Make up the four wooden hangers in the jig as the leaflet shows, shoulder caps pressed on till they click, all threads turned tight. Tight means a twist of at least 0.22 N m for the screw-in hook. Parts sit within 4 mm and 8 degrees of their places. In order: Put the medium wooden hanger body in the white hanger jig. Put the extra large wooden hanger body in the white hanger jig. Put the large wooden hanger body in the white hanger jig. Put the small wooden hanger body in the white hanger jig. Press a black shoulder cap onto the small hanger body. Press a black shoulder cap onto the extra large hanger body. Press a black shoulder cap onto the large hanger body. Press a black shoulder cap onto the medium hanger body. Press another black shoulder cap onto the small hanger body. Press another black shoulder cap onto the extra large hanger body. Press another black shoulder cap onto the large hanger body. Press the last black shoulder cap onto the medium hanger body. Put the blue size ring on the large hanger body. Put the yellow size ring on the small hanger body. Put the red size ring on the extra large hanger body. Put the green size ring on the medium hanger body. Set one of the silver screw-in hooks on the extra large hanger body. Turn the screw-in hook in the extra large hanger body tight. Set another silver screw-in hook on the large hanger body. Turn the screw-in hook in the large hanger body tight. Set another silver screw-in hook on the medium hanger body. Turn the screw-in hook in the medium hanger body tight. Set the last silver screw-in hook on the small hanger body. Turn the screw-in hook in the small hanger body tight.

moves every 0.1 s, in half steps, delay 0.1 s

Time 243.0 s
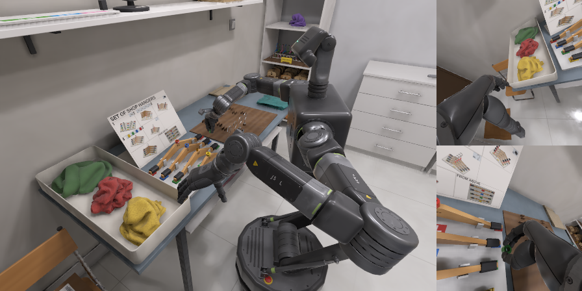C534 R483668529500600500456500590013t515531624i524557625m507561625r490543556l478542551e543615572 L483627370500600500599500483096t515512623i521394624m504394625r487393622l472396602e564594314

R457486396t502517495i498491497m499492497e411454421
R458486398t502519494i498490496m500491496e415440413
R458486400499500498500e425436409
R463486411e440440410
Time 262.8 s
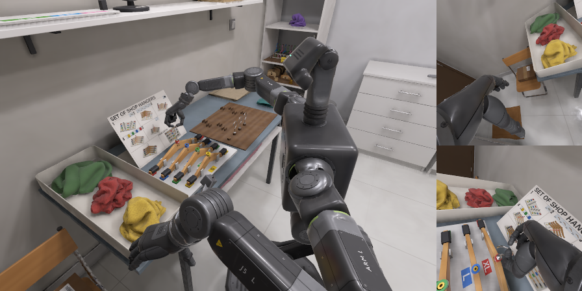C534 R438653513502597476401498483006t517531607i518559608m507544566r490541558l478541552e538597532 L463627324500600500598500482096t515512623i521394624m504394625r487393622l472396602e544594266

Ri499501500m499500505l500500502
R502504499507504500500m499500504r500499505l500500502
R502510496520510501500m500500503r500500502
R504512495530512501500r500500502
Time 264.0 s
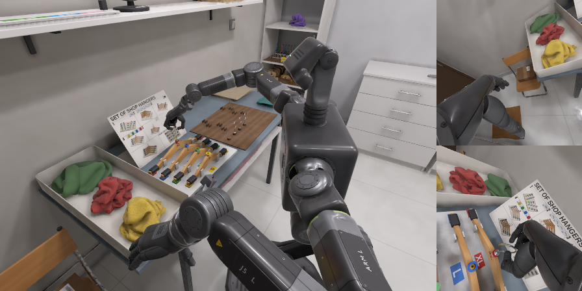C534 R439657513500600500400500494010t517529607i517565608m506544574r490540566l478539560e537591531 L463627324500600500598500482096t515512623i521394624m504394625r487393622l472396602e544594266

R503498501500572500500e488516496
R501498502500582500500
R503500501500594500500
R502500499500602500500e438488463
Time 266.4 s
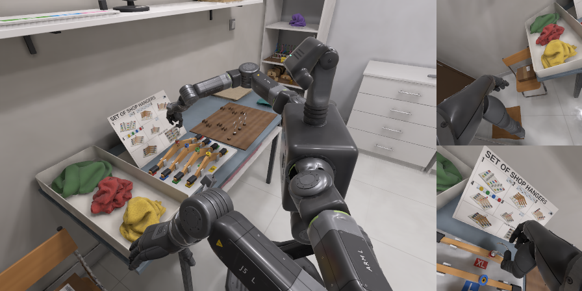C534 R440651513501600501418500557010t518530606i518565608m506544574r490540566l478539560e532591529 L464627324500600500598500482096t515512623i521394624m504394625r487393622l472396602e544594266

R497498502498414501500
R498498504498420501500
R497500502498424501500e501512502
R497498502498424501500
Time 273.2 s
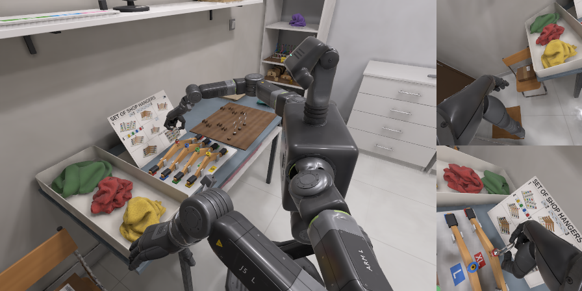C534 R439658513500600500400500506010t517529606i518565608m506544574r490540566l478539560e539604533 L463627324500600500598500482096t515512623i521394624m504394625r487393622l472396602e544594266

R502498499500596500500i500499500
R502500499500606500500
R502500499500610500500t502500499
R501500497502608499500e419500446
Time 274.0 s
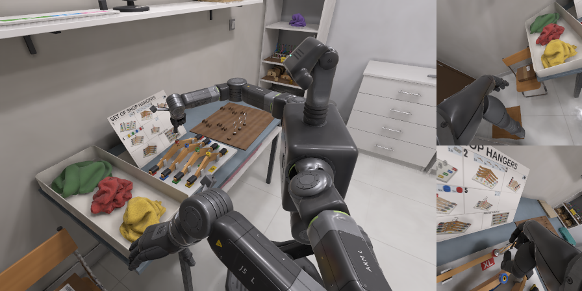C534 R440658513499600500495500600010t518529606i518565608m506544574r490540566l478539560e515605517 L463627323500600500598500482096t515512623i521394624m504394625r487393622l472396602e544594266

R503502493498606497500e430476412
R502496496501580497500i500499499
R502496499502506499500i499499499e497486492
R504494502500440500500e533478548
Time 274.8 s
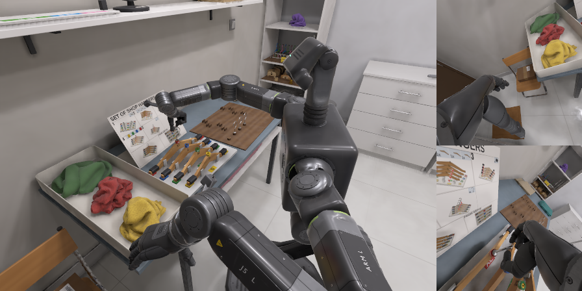C534 R440652512500600500518500598010t518529606i518564607m506544574r490540566l478539560e511597514 L464627323500600500598500482096t515512623i521394624m504394625r487393622l472396602e544594266

R502498503500390500500
R501498504500386500500
R499498503500388500500i500500499
R499498503498388501500e576506547
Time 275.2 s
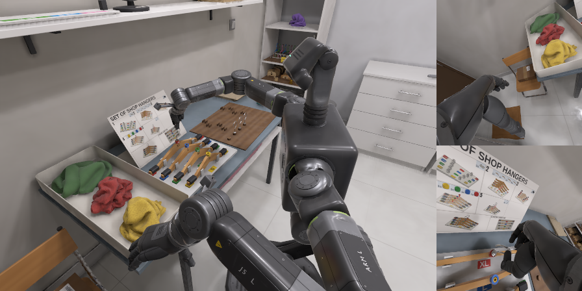C534 R440652513501600500452500588010t518529606i518565608m506544574r490540566l478539560e524597524 L463627323500600500598500482096t515512623i521394624m504394625r487393622l472396602e544594266

R498500501498394501500
R499498503498400501500
R498500501498408501500
R497498502498414501500
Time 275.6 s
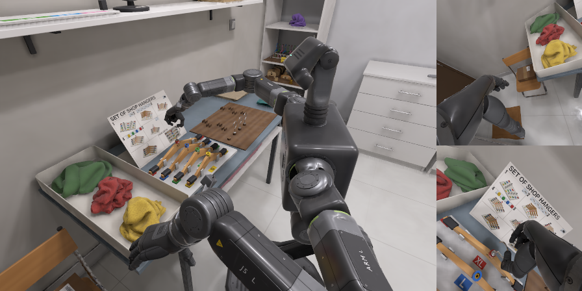C534 R440652513501600501404501529010t518529606i518565607m506544574r490540566l478539560e537599532 L464627323500600500598500482096t515512623i521394624m504394625r487393622l472396602e544594266

R497498502498418501500
R497500502498420501500
R497500499498420501500
R497498499500416500500e455534477
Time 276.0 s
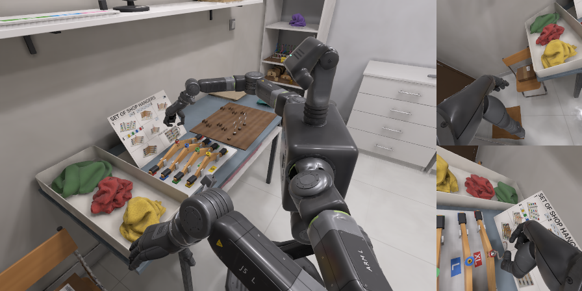C534 R439652513501600500405501470010t518529606i518565607m506544574r490540566l478539560e538602532 L464627324500600500598500482096t515512623i521394624m504394625r487393622l472396602e544594266

R497498499500406500500e432540462
R501506497500398500500
R501524497500426500500
R501538497
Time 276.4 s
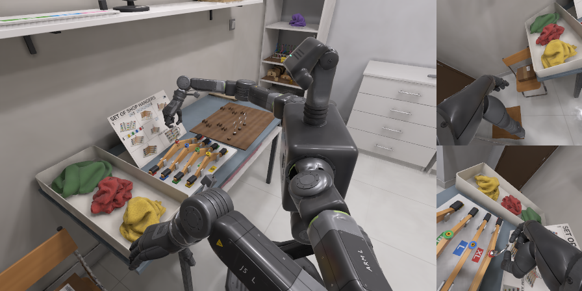C534 R438652513500600500443500418010t518529606i518565607m506544574r490540566l478539560e525609525 L464627324500600500598500482096t515512623i521394624m504394625r487393622l472396602e544594266

R504530502502530499500
R503510505502578499500
R506496505501594502500
R504496502499590503500e567482537
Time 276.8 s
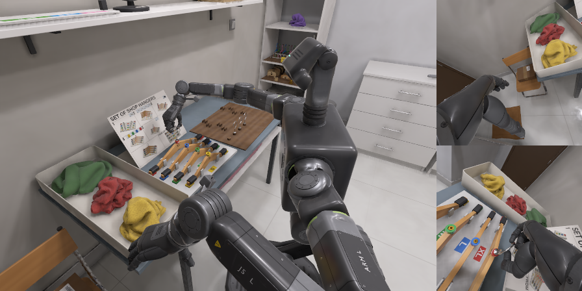C534 R438658513501600501434501425010t517529606i518565607m506544574r490540566l478539560e528612527 L463627324500600500598500482096t515512623i521394624m504394625r487393622l472396602e544594266

R503496501499586503500
R502498499499584503500
R502498499498582501500i500499500e516480509
R502496499498584501500
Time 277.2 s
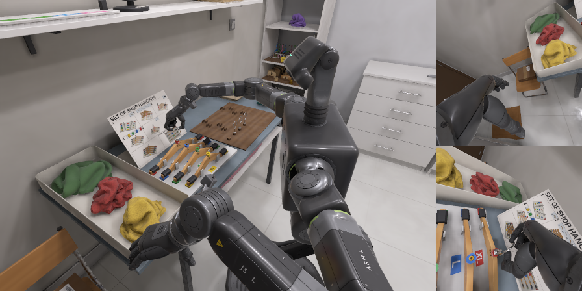C534 R439658513500600500401501486010t517529606i518565607m506544574r490540566l478539560e539607533 L463627324500600500598500482096t515512623i521394624m504394625r487393622l472396602e544594266

R503498501500586500500
R502498499500590500500e468492486
R502498499500598500500
R502498499500604500500t501501500
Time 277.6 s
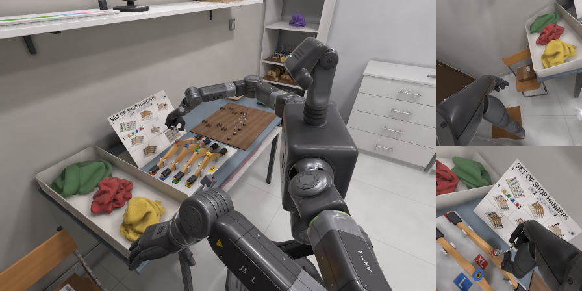C534 R440658513500600500408500539010t517529606i518565608m506544574r490540566l478539560e536606532 L464627324500600500598500482096t515512623i521394624m504394625r487393622l472396602e544594266

R502500499500608500500e426498456
R501498497502608499500
R502498496501608497500
R504500495499610498500t502500500
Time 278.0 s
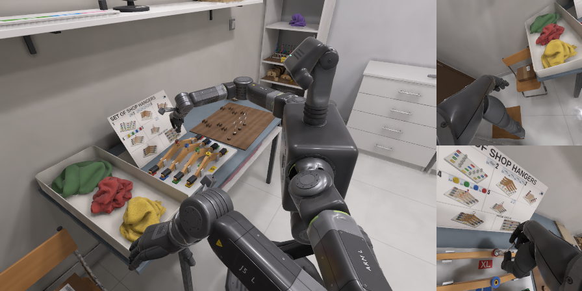C534 R440658513499600500459500591010t517529606i518565608m506544574r490540566l478539560e523605524 L463627324500600500598500482096t515512623i521394624m504394625r487393622l472396602e544594266

R504502495499608498500e424502426
R504502495499606496500i499499500e427482419
R504500495499604496500e430468412
R502498496499588498500
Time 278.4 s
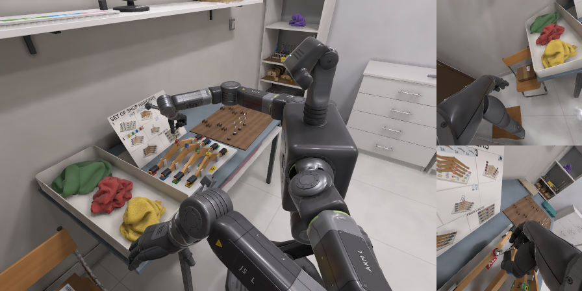C534 R440658513499600500535500594009t518530606i518564608m506544574r490540566l478539560e507605509 L463627323500600500598500482096t515512623i521394624m504394625r487393622l472396602e544594266

R501494497500550500500e469492451
hold
R503496501500502500500
Rt499500500
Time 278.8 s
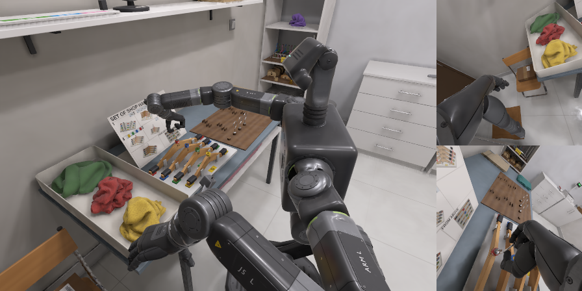C534 R440658512500600500569500572010t518529607i517564608m506544574r490540566l478539560e500602499 L463627323500600500598500482096t515512623i521394624m504394625r487393622l472396602e544594266

hold
R501498502500488500500
R502498503500452500500
R503494505500422500500i500500499
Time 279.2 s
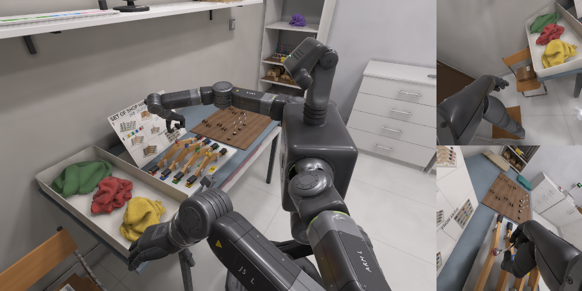C534 R440658512500600500567500574010t517529607i517564608m506544574r490540566l478539560e500602499 L463627323500600500598500482096t515512623i521394624m504394625r487393622l472396602e544594266

R505474504498428501500
R502458503498442501500e538464544
R499466503500428500500e545466547
R501486504500404500500e566480564
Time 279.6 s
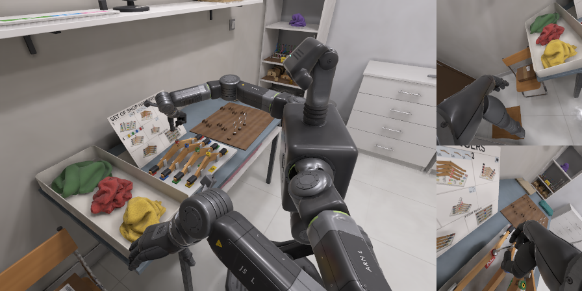C534 R440654512500600500524500597010t517529607i518564607m506544574r490540566l478539560e509597511 L463627324500600500598500482096t515512623i521394624m504394625r487393622l472396602e544594266

R502496503500390500500e581492571
R502498503498388501500
R501500504498386501500
R498498504498388501500e577508549
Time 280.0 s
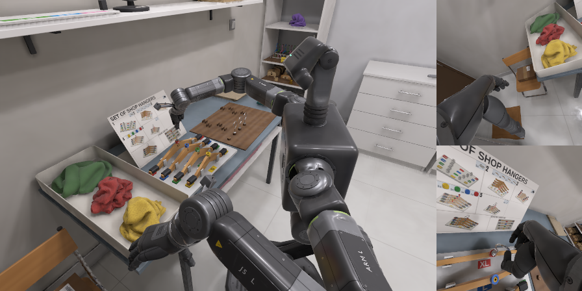C534 R440652513500600500452500588010t517529607i518565607m506544574r490540566l478539560e524595524 L463627323500600500598500482096t515512623i521394624m504394625r487393622l472396602e544594266

R498498504500394500500
R498498501499402503500e549502525
R497498502499410503500
R497496502498418501500
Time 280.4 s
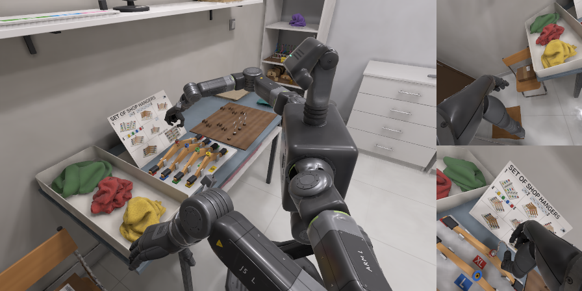C534 R440652513501600501405501530010t517529607i518565607m506544574r490540566l478539560e537596532 L464627324500600500598500482096t515512623i521394624m504394625r487393622l472396602e544594266

R497500502497422499500
R497498502498422501500
R498500501498420501500e479514490
R499500498500418500500
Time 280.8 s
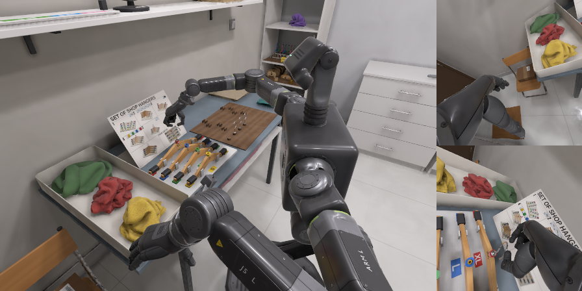C534 R439652513500600500404500473010t517529607i518565607m506544574r490540566l478539560e538599532 L464627324500600500598500482096t515512623i521394624m504394625r487393622l472396602e544594266

R499500498500410500500
R498500497500402500500
R498512497498418501500
R501534497500454500500
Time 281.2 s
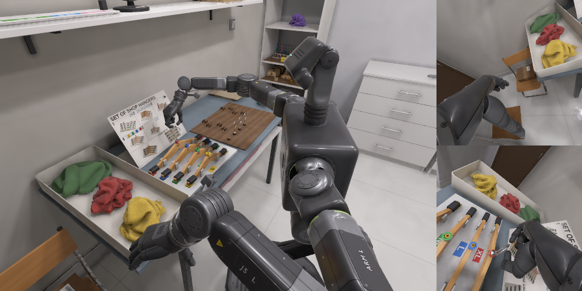C534 R439652513500600500439500421010t517529607i518565607m506544574r490540566l478539560e527603526 L464627324500600500598500482096t515512623i521394624m504394625r487393622l472396602e544594266

R504536502502508499500e509508506
R503518505503562501500e561490543
R503500505501590502500e579476550
R506496501499592503500
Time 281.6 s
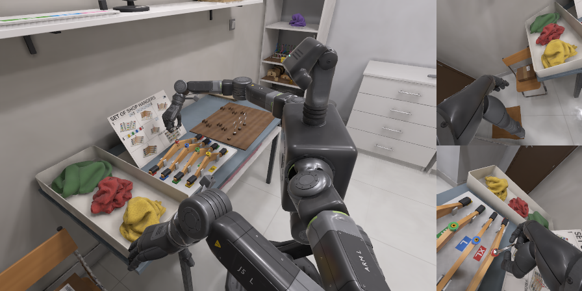C534 R438658513501600501439501420010t517529607i518565607m506544574r490540566l478539560e526605526 L463628323500600500598500482096t515512623i521394624m504394625r487393622l472396602e544594266

R503496501499586503500i500500501e551468525
R502496499498578501500
R502496499498574501500
R502496499498572501500e507466500
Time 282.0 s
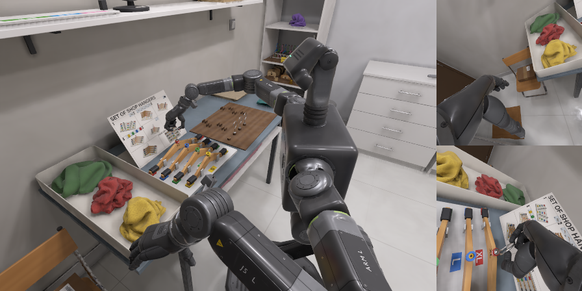C534 R439658513501600500404501471010t517529607i518565608m506544574r490540566l478539560e537599532 L464627324500600500598500482096t515512623i521394624m504394625r487393622l472396602e544595266

R502498499500572500500t501500499
R502498499500572500500e482470488
R503498501500578500500i500500499
R502496499500590500500t502500500
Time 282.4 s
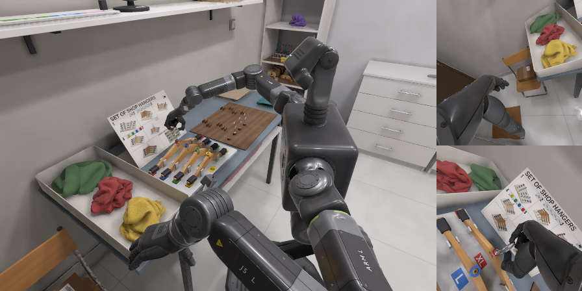C534 R439658513501600500402501522010t517529606i518565608m506544574r490540566l478539560e537593531 L464627324500600500598500482096t515512623i521394624m504394625r487393622l472396602e544594266

R502500499500602500500
R502498499500606500500i500499500e427488454
R502498499500610500500t501501500
R502498499501610497500
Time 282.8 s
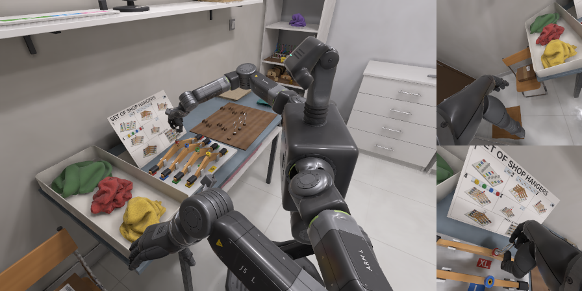C534 R440658513499600499438500578010t518529606i518565608m506544574r490540566l478539560e526591525 L464627324500600500598500482096t515512623i521394624m504394625r487393622l472396602e544594266

R502500496501608497500e421508431
R504500495501608497500
R504498495499608498500
R504500495499606498500i499499499
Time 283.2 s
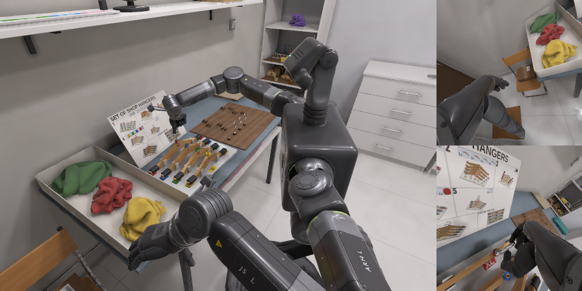C534 R440658513499600500511500599010t518529606i518565608m506544574r490540566l478539560e511592512 L463627323500600500598500482096t515512623i521394624m504394625r487393622l472396602e544594266

R504500495499590498500e448528429
R503500498499522498500
R504496502499448498500
R506480505500426500500
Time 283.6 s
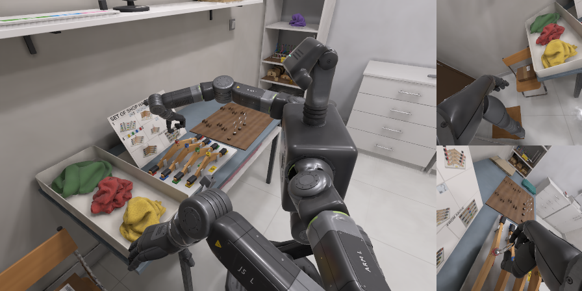C534 R439658512500600500560500580009t518530606i518564607m506544574r490540566l478539560e501597501 L463628323500600500598500482096t515512623i521394624m504394625r487393622l472396602e544594266

R505460504500440500500t499500500i500500501
R501464502500434500500e545466544
R498482501500408500500
R501496504500392500500
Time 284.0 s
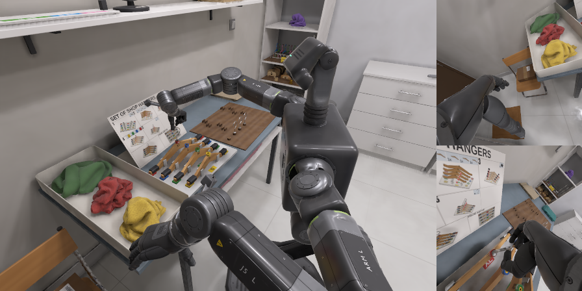C534 R440653512500600500514500599009t518530606i518565608m506544574r490540566l478539560e510590511 L464627323500600500598500482096t515512623i521394624m504394625r487393622l472396602e544594266

R501498504500388500500i500500499
R501498504498388501500e585504563
R499498503498386501500
R499498503498394501500
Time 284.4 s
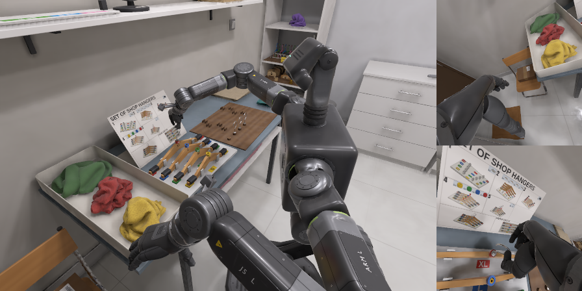C534 R440653513501600500439500579009t517530606i518565608m506544574r490540566l478539560e526589525 L463627323500600500598500482096t515512623i521394624m504394625r487393622l472396602e544594266

R498500501498404501500
R497500502498412501500
R497498502498418501500e522510511
R497498502498424501500
